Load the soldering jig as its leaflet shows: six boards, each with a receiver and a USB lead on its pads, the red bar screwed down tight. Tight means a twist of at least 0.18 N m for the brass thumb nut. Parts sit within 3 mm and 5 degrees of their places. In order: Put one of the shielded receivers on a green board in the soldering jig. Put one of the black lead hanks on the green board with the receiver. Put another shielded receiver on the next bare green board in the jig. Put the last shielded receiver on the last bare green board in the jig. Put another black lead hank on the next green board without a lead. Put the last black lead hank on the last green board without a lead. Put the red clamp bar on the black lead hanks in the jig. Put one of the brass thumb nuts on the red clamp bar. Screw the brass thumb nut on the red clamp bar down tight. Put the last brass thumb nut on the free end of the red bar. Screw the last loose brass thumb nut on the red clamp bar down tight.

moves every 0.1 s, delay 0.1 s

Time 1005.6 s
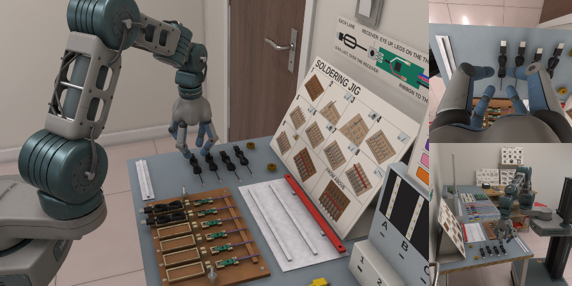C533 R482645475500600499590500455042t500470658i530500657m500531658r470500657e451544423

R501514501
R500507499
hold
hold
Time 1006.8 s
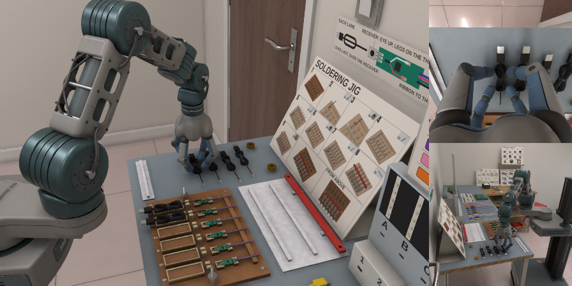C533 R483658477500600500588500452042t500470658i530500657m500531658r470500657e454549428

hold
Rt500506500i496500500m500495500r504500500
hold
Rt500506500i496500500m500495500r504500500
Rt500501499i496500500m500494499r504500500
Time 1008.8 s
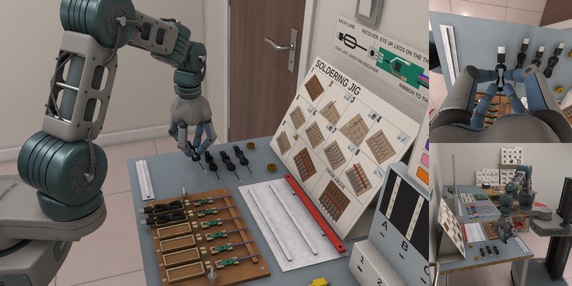C533 R482643470500600501594500467022t500480656i522500656m500521656r479500656e449541416

R494500451500468500500
R494500450500467501500
R494499450499467501500
R494500451499467500500
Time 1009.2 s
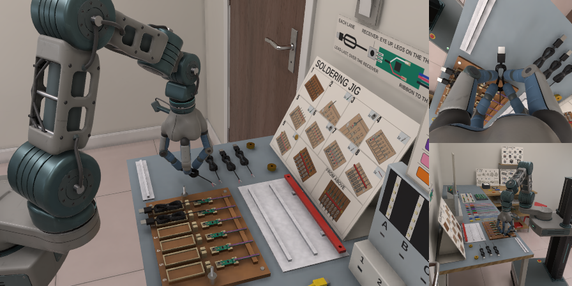C533 R479643452501600501600499508022t500480657i522500656m500521656r479500656e444537400

R495500451499467500500
R494500450499467500500
R494500452500467501500
R495501457500470501500
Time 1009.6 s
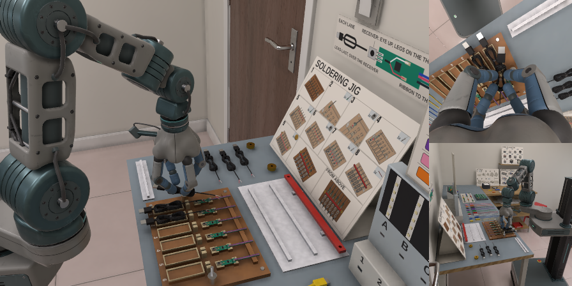C533 R476643428501600501581499559022t500480657i522500656m500521656r479500656e438534385

R496503463499474500500
R497508473499481500500
R498512482499488500500
R499514490499494500500
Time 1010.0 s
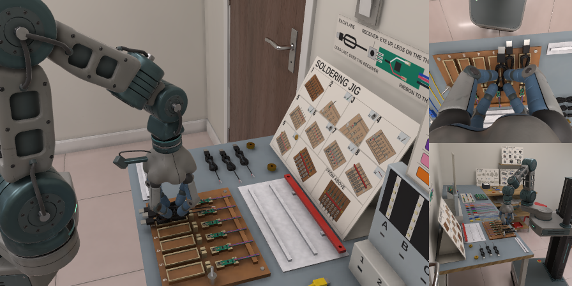C533 R474644412500600501553499585022t500480657i522500656m500521657r479500656e433533375

R499513496
R500508499
R500503500
hold
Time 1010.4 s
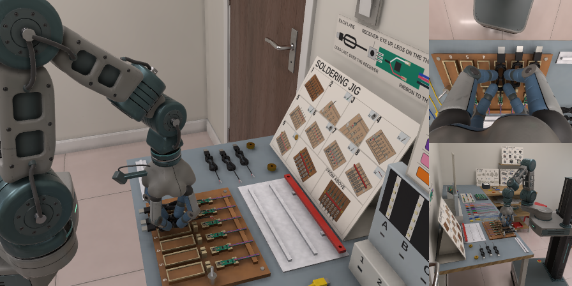C533 R474649410500600500548500588023t500480657i522500656m500521657r478500656e435533377

hold
R500504500500499500500
R500509500500498500500
R500509500
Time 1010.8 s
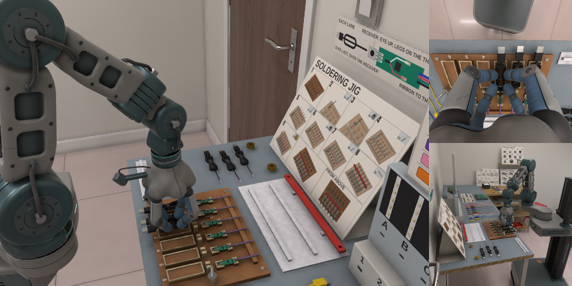C533 R474651410500600500547500588023t500480657i523500656m500521657r478500656e435534377

R500506500
R500503500
R500501500
hold
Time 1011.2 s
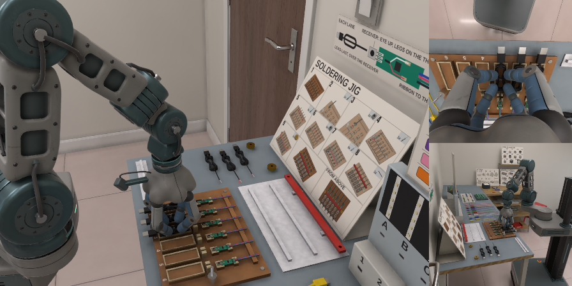C533 R474653410500600500547500589023t500480657i523500656m500521657r478500656e437534379

hold
Rt500507496i490500495m500489494r510500495
Rt500502498i495500498m500495497r504500498
Rt500496500i502500501m500502500r498500501
Rt500494501i504500501m500505501r495500501
Rt500494502i505500502m500506502r495500502
